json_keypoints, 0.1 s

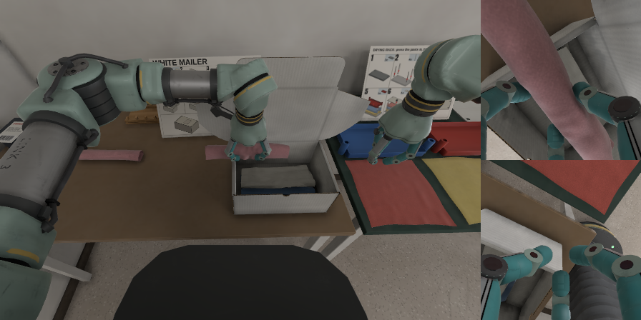R 452 -354 218, 0 0 -100, -100 0 0, 20, tips 0 -18 147, 16 9 146, -16 9 146. L 508 -20 186, 23 1 -97, 97 3 23, 47, tips 0 22 151, 28 -24 147, -28 -23 147. Base. Head 0 50. Camera 104 -2 624, 64 0 -77, 0 -100 0
{"right": {"points": [452.2, -354.2, 338.4, 472.1, -354.1, 218.4, 432.0, -354.1, 218.5], "thumb": [0.0, -18.1, 146.7], "index": [15.7, 8.9, 146.3], "middle": [-15.6, 8.9, 146.3]}, "left": {"points": [480.6, -20.4, 303.2, 541.0, -18.9, 194.2, 475.5, -20.6, 178.7], "thumb": [0.0, 21.6, 151.3], "index": [28.4, -23.8, 146.9], "middle": [-28.1, -23.2, 146.7]}, "base": [0.0, 0.0, 0.000], "head": [0.001, 0.872]}

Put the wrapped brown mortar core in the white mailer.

{"right": {"points": [452.5, -354.6, 338.6, 472.3, -354.5, 218.6, 432.4, -354.4, 218.7], "thumb": [0.0, -18.8, 146.5], "index": [15.9, 8.9, 146.4], "middle": [-15.8, 8.9, 146.3]}, "left": {"points": [481.2, -64.7, 301.8, 536.0, -63.2, 192.0, 485.5, -64.5, 179.1], "thumb": [0.0, 8.7, 147.0], "index": [29.6, -17.4, 146.5], "middle": [-29.4, -16.5, 146.3]}, "base": [0.0, 0.1, 0.000]}
